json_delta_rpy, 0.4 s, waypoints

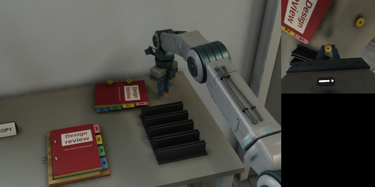R 331 -649 50, 0 2 -100, -64 -76 -2, 23. Base. Camera 319 469 848, 7 -81 -59, -100 -8 -2

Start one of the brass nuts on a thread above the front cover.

{"arm": {"position": {"x": 68.8, "y": 52.3, "z": 36.6}, "rotation": {"roll": 0.7, "pitch": -0.7, "yaw": 38.7}, "grip": 0.00}}
